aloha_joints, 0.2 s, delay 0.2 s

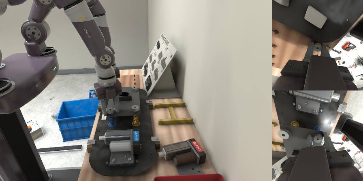R joints -17 26 36 97 1 22 83, 402 -83 75, -1 0 -100, -92 -39 1, 41. L joints 11 31 48 94 0 7 -82, 368 250 -6, 0 0 -100, -94 -34 0, 28. Torso joints 759. Base. Camera 512 -696 497, -1 88 -48, 100 -2 -5
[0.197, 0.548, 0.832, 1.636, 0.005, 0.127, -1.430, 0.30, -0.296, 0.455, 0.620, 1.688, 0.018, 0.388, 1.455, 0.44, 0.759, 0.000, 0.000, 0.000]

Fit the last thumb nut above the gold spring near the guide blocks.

[0.197, 0.412, 0.793, 1.731, 0.009, 0.207, -1.230, 0.01, -0.296, 0.390, 0.594, 1.718, 0.012, 0.442, 1.300, 0.44, 0.759, 0.000, 0.000, 0.000]
